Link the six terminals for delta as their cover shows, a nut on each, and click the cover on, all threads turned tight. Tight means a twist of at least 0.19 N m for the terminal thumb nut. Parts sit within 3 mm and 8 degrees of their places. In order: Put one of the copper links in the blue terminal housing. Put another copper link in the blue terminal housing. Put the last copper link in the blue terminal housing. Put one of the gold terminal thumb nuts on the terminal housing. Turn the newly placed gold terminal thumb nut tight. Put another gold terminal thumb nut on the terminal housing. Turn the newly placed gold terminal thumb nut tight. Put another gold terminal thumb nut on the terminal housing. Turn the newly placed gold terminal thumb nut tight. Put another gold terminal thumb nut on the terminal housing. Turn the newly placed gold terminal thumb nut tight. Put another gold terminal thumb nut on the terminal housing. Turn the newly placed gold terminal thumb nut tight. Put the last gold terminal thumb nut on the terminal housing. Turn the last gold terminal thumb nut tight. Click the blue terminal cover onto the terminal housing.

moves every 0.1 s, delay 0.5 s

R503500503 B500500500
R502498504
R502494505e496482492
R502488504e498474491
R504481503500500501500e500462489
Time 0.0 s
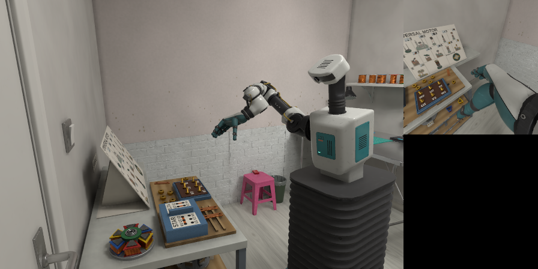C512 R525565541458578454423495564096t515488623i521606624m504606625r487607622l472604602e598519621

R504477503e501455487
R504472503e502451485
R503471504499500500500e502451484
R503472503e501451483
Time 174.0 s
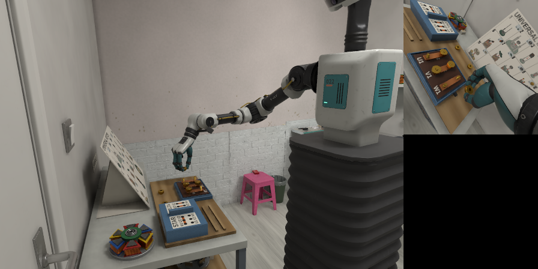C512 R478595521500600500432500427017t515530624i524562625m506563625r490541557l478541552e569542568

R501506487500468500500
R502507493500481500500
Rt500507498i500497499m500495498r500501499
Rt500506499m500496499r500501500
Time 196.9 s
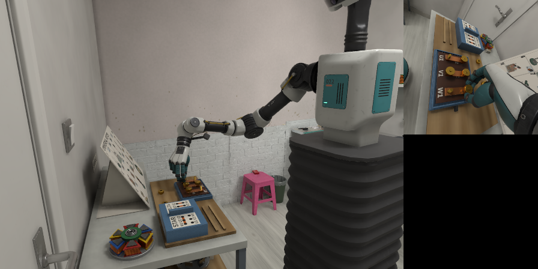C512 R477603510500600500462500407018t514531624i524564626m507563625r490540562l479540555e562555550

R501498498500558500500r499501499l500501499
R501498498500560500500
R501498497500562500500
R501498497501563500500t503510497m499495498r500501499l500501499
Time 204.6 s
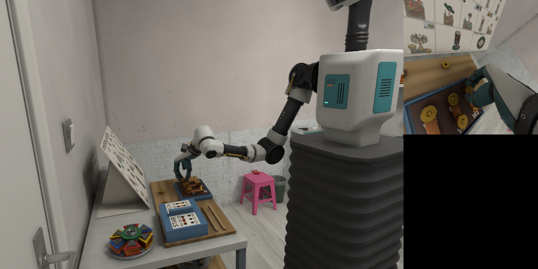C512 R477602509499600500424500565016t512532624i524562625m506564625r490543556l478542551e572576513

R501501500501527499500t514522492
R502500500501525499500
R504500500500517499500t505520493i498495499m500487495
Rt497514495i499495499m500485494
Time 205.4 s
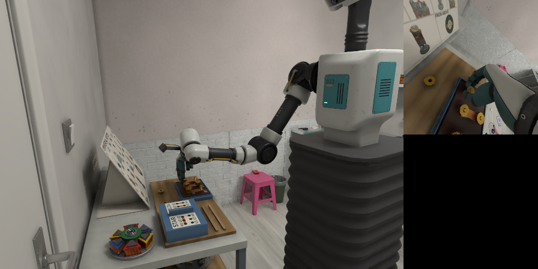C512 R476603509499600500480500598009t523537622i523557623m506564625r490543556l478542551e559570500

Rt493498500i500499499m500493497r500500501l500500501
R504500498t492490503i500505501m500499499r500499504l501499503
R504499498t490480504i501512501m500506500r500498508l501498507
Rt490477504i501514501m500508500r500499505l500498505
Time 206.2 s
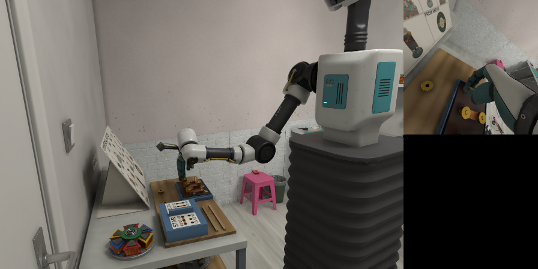C512 R476602510499600500487500599003t525544620i523559624m506564625r490542558l478541553e558569499

R502498500500468500500t502506500r500500502l501500501
R502497500500463500500
R502497500501469500500t500510500i500491500m500495500r500499501
R501498499500483501500t500504500i500496500l500500501
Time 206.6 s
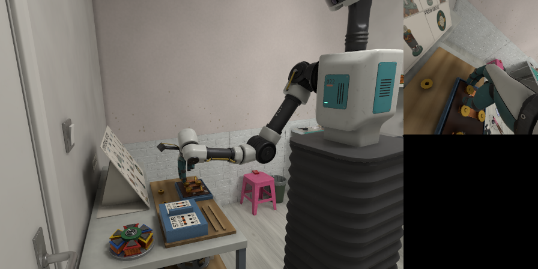C512 R477603509499600500487500599038t513519624i524571625m506572625r490541563l478539558e559569499

R501498499500494501500t500504500i500496500m500495500
Rt500498500i500497500m500495500
Rt500504499i499498500m500499499l500500499
Rt500507498i499498499m500499499r500500497l500500497
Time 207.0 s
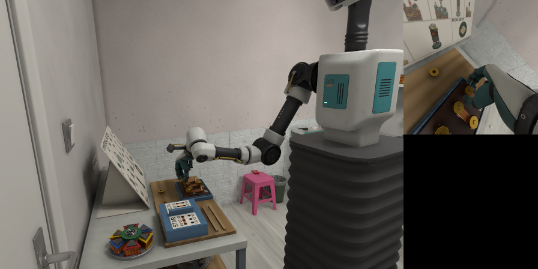C512 R477603509500600499448501586029t515525624i524569625m506569625r490541566l479539559e566573505

R501499499t500508498l501500497
Rt500510498i500497499m500497499r500500497
Rt501515496i499494499m500494498r500500497l501501498
Rt502522493i499490497m499490496l500500498
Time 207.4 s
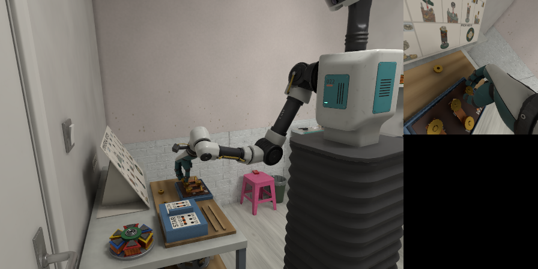C512 R477602509500600500440500580021t515527625i524563625m506563626r490540566l479539560e569575508

R500499500t502526491i498489497m499488495r500500497l500500498
R501500500500501500500t503528489i498489496m499487494r500500497l500500498
R501500500500509500500t503531487i498488496m500486494l500501498
R501500501500518500500t503529488i499489496m500487494r500501498l500501498
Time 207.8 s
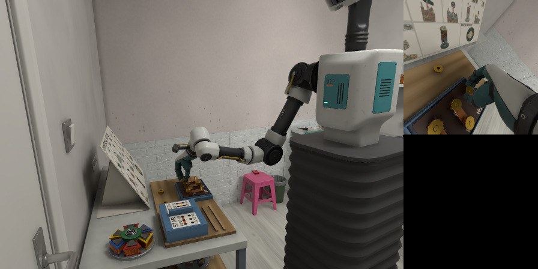C512 R477602509500600500440500580018t515529624i523561624m506564625r490540563l479539557e569575508

R501500501500525499500t503528489r500501498l500501498
R501500501500526499500t503526490i498491497m499488495
R501500500500526499500t505524491i498494497m499488495r500501499
R502500501500525500500t507521493i498496498m499490496l500501499
R503500501501518500500t509519494r499501499
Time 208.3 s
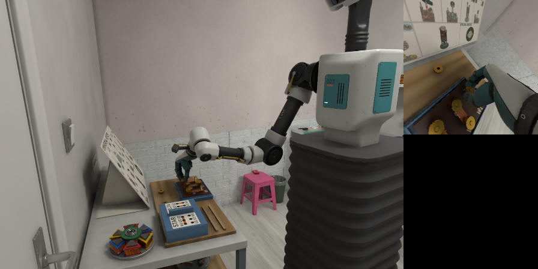C512 R477603509499600499443500582015t515531624i523559624m506563625r490540559l479540554e568575507

Ri499496499m499489496r499501499
Rt511519494r500501499
Rt512520493i499494498r500501499
hold
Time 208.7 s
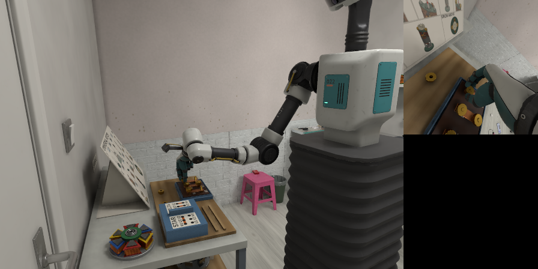C512 R477603509500600499472501596015t510531624i524558624m506564625r490541557l478541552e561571502

Rt506510498i499497499m500494498
R501498501t499500500i499500500m500501500
Rt499498500i500502500m500502500
R502498500t500497500i500505500m500505500r500499500
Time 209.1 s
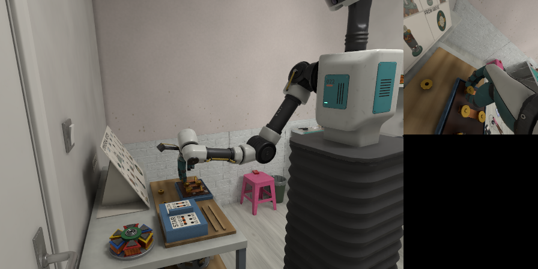C512 R477603509499600500487500599016t510531624i524559624m506564625r490542556l478542551e559569499

R502496499t503493500i500510500m500508500r500498502l500499501
R502491499t505493500i500510501m500505500r500499503l501497503
R499487498500496500500t505495500r500499507l500499504
R495484497500490500500t503499500r500499506l501498504
R489487494500479500500l501499505
R483492491500467500500r500500502
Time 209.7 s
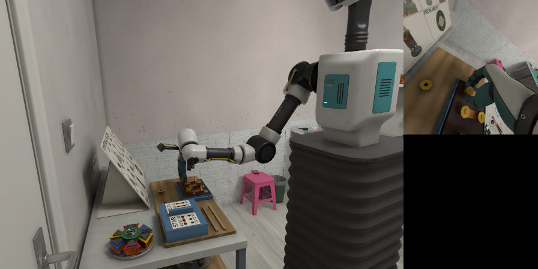C512 R477603510500600500487500599021t509527624i524561624m506566625r490542556l478542551e558569499

R478497489500458500500r500500502
R474498487500453501500r500500502l500500502
R473498487500451501500r500500502
R473498486500450501500
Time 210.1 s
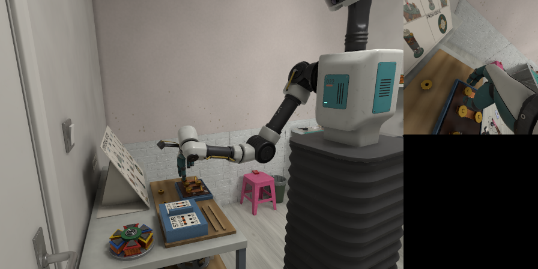C512 R476599509500600500482500598035t514521624i524571625m506571625r490540562l478540555e558569500

R474499487499451501500
R475500487499454501500
R479505489499462501500
R486512492500474501500
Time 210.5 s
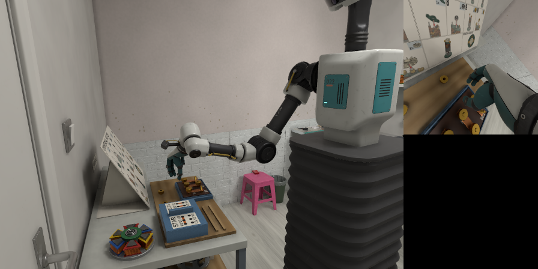C512 R468598505501600500437500578034t514522624i524571625m506571625r490540565l479539559e560570503

R494514496500486501500
R499508498
hold
hold
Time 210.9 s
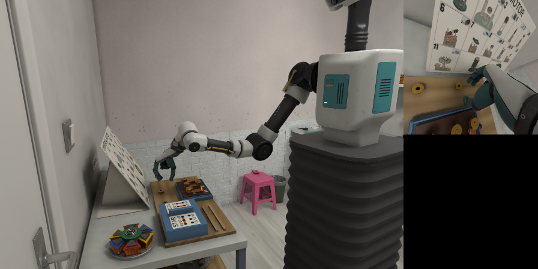C512 R458598500501600500403500524034t514522624i524571625m506571625r490540566l479539560e558569510

R501509499
R501518499
R502522499
R502515499t501505500i500495500m500495500
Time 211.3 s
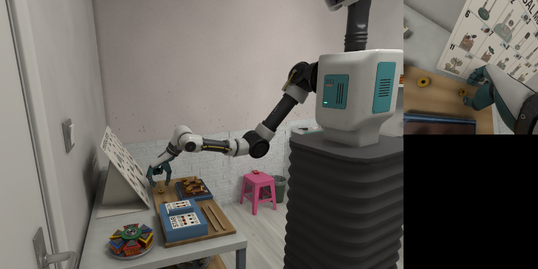C512 R454603499500600500400500500034t514522624i524571625m506571625r490540566l479539560e556568513

R501508499t501501500i500499500m500499500
Rt501505499i500498499m500498499r500500499l500500499
Rt500508500i500495500m500495500r500500501l500501500
Ri500496500m500496500r500500501
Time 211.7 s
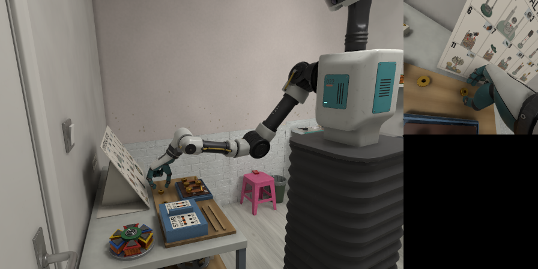C512 R454606498500600500400500500034t514522624i524571625m506571625r490540566l479539560e557568512

Rt500502501m500496501r500500501
Rt500497500i500496500m500501500
Rt500502499i500499500m500498499r500500499
R502497499t501507498i499497499m500497498r500500497l500500498
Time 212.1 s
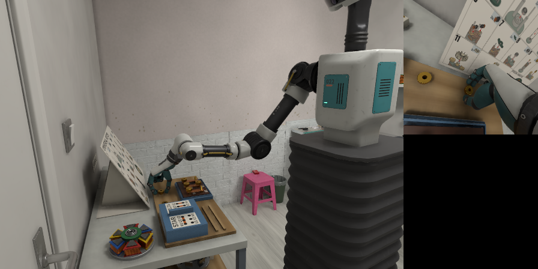C512 R454611498500600500400500500029t515525624i524569625m506569625r490540566l479539560e557568511

R502494500t500506499i499499499m500497499
R502489500t500504500m500498500r500500497l501500497
R501480500500499500500t500504499i500498499r500500497
R503472499500497500500t500506498i500497499m500497499r500500497l501501498
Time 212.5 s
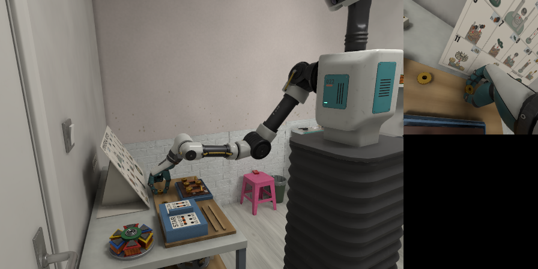C512 R454611498499600500400499500021t515529624i524564625m506565625r490540567l478540560e557568511

R511464497500485500500r500500497l500500498
R521463495500472500500t500506499i499496500m500496499r500500497l500500498
R530472493500459500500t500507499l500500498
R535484492500451500500t501508498i499495499m500495498r500501497l500501498
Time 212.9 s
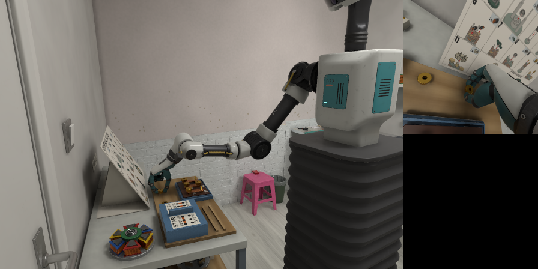C512 R454609498499600500400499500019t515530624i523564625m506565625r490540564l479540558e557568512

R538493491500447499500t501510497l500501498
R538496490500446499500l500501498
R538498489499445499500r500501499l500501498
R538499490499445500500
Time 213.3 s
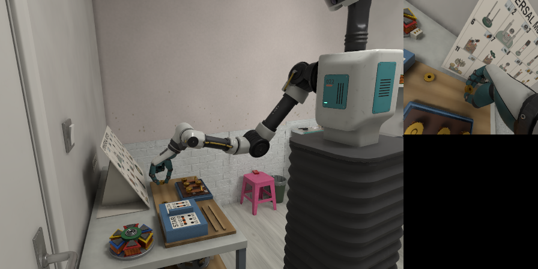C512 R457598497499600500402499483018t515531624i524564625m506565625r490540560l479540555e558568518

R538498490499446500500
R537498490500446500500r499501499
R537499490500447499500
R534500491499451499500
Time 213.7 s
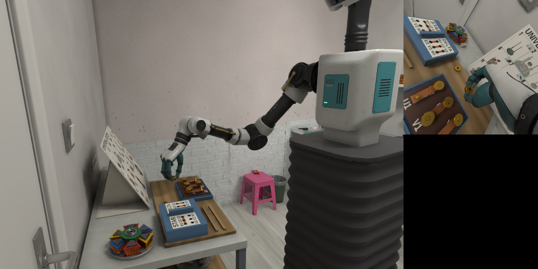C512 R470594495500600501433500426018t515531624i523563625m506564625r490541557l478541552e560564534

R527503493499461499500
R519507495500473499500
R511506497500486499500
hold
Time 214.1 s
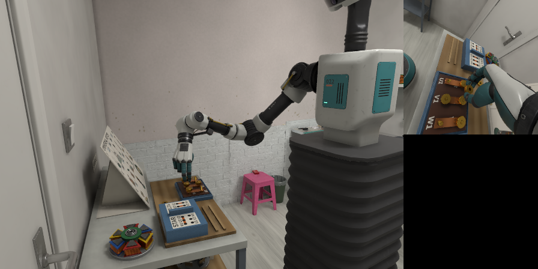C512 R485594491499600501498501400018t515531624i523563625m506564625r490542556l478542551e557561537

hold
hold
R501501500
R501503500
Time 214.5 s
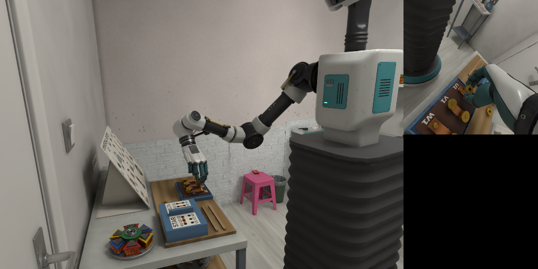C512 R495596489499600499549500413018t515531624i523563625m506564625r490542556l478542551e555562529

R501504500
R501504500
R501503500
R501503500
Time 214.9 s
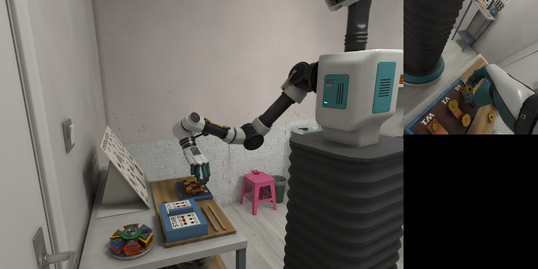C512 R496597489500600499554499416018t515531624i523563625m506564625r490542556l478542551e554563528

hold
hold
hold
hold
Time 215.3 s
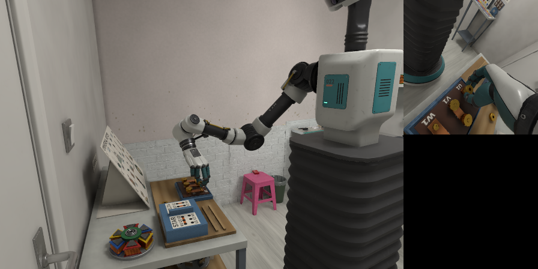C512 R496599489500600499553499415018t515531624i523563625m506564625r490542556l478542551e555563527

hold
R501501499
R501503499
R501505499
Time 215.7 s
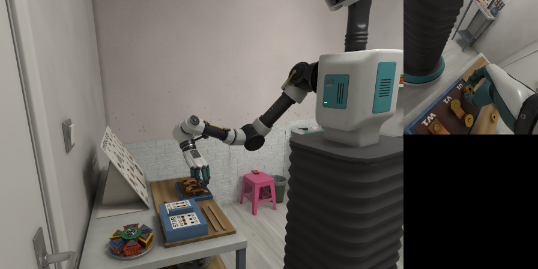C512 R496600489500600499553499415017t515531624i523563625m506564625r490542556l478542551e555563527

R501504500500503501500
R501503500500522501500
R501500500501544500500
R502500500500557500500t500508498m499494498r500501500
R502500500500561500500
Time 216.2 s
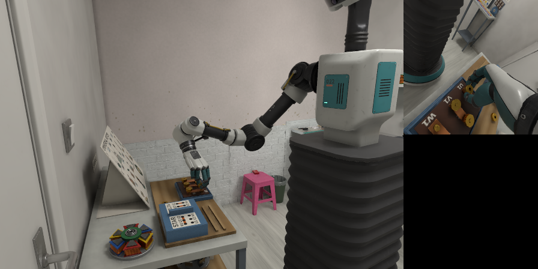C512 R496601489500600499553499415018t515531624i523563625m506564625r490542556l478542551e555564527

R502500499499562500500
R501500498499562500500
R501500498499559501500
R501499498500557501500
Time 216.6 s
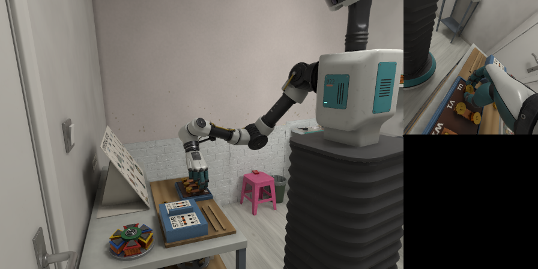C512 R496602489500600500521500402017t515532624i524564625m506565625r490542556l478542551e560564534

R501499498500556500500
R500500498500556500500
R500500499501557500500
R500500499501559500500
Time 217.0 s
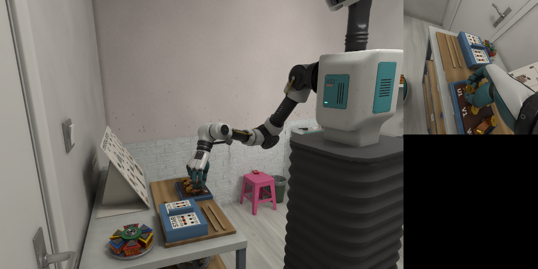C512 R497602488500600500444500417017t514531624i524563625m506564625r490543556l478542551e576567544

R500500499501562499500
R500500499501562499500
R500500499501562499500
R500500499501562500500
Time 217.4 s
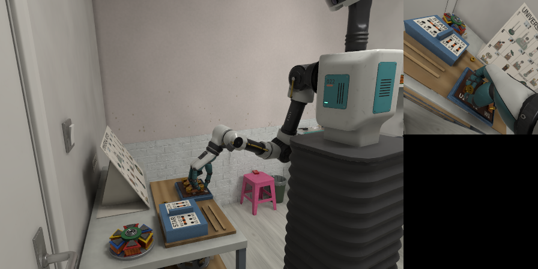C512 R496602488500600499403499476017t514531624i524563625m505564624r490543556l478542551e590578525

R499500499500562500500
R499500499500561500500i500496499m500496499
R500499499500548499500t501504499i500498499m500498499
R500499499501526499500t501500500i500501500m500500499
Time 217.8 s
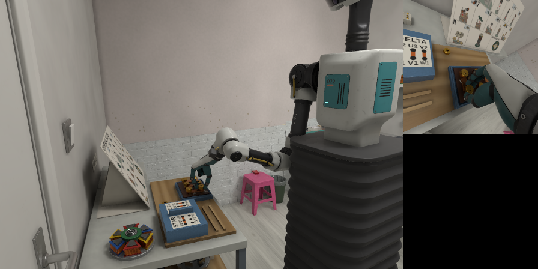C512 R496602488500600499415501552017t515531624i524563625m505564624r490543556l478542551e591581497

Rt501498500i500503500m500502500
Rt501496500i500505500m500504500
R502498499500486500500t501493500i500507500m500506500r500499502l500499502
R502497500500464500500m501506500r500497504l500499503
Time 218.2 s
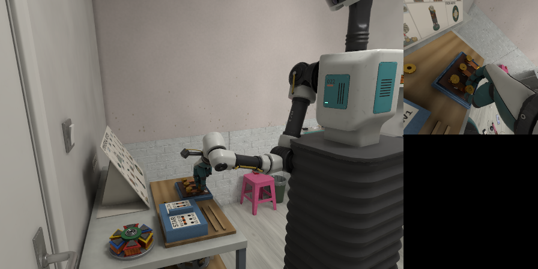C512 R496602488499600499478501598017t514531624i524562625m505564625r490543556l478542551e578576484

R503497500500447500500m501503501r500498506l501498506
R503496501500441501500r500499503l500499504
R502497501500439501500r500500502l500500503
R501497501500439501500r500500502l500500502
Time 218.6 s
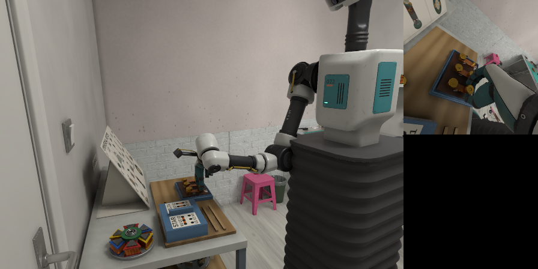C512 R496603488500600500491500600024t514528624i524566625m505567624r490543556l478542551e573574483

R500498500500439501500i500501501
R500498500500439501500r500500502
R501498500500440501500r500500502l501500501
R501498500500443500500r500500502
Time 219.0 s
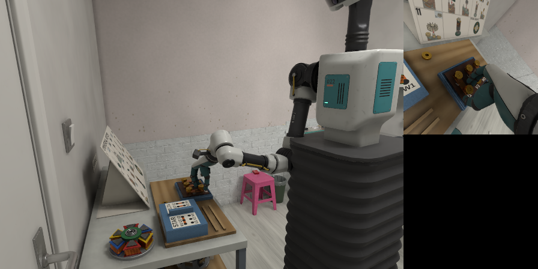C512 R496602488500600499430501572033t514523624i524571625m506571625r490540562l478540556e585579488

R501498499500444500500r500500502
R501498499499445500500l500499501
R501499499499444499500
R500499500500443499500
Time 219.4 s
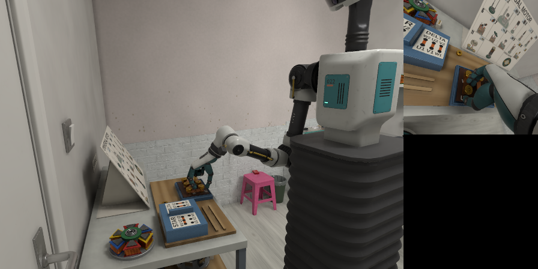C512 R496602488500600500400500500034t514522624i524572626m506571625r490540564l478540558e592581507

R499498500500441499500i500498500m500499500
R499498500500440500500t501505499i500495499m500497499r500500499l501500499
R499498500499439499500t501506501i500493500m500493500r501500500l501500500
R499499499499438499500t500510501i500494500m500495500r500500501
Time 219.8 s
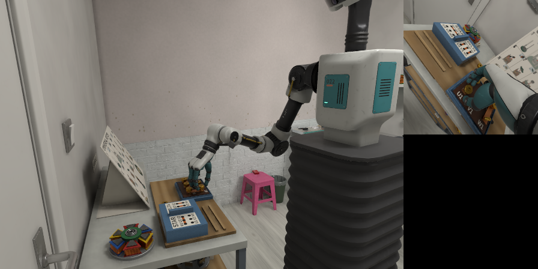C512 R496602489499600500427500432034t514522624i524572626m506571625r490540566l479539559e585574536

R499498498500444499500t500505501i500495500m500496501r500500501
R500498498500465499500t500504500i500499500m500501500
Rt500502498i499497499m500499499r500500499
R502498501t500507497i499495498m500497498r500500498l500500498
